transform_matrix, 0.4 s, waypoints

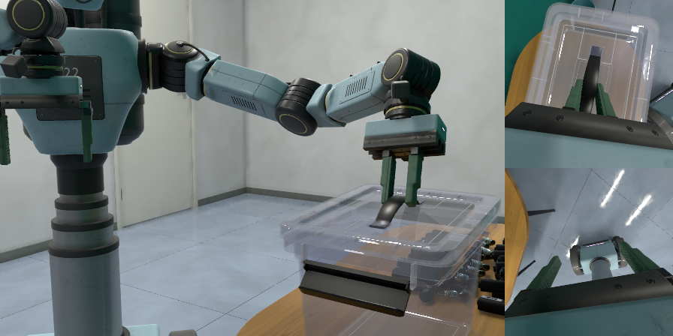R 422 8 288, 0 0 -100, 0 -100 0, 110. L 580 519 230, 43 -27 -86, -71 -69 -13, 24. Camera 1270 169 383, -97 19 -14, 19 98 -1
right matrix: 1.000 0.000 0.000 0.422 0.000 -1.000 0.000 0.008 0.000 0.000 -1.000 0.288; gripper: 0.110
left matrix: 0.559 -0.710 0.428 0.580 -0.668 -0.691 -0.274 0.519 0.491 -0.133 -0.861 0.230; gripper: 0.024

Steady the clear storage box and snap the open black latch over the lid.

left matrix: 0.566 -0.720 0.402 0.580 -0.689 -0.681 -0.249 0.520 0.453 -0.136 -0.881 0.222; gripper: 0.000
